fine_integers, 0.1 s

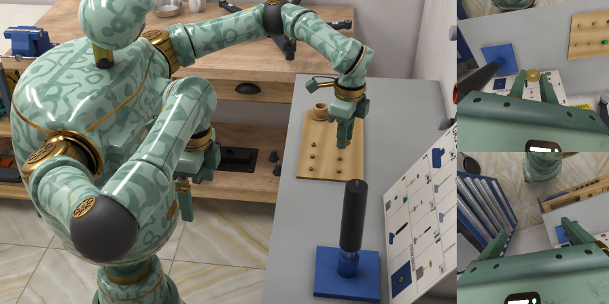R 283 -162 360, 0 0 -100, 0 100 0, 110. L 517 198 278, -1 1 -100, 24 97 1, 29. Base. Camera 610 -969 1099, -25 76 -60, 96 28 -4
28254,-16169,35962,-7,-31410,19,11000,51706,19816,27810,-3761,-31124,-144,2871,0,0,0

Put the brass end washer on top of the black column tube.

28241,-16173,35964,-6,-31412,1,11000,53087,15184,29850,-3774,-31168,-114,1883,3,6,0
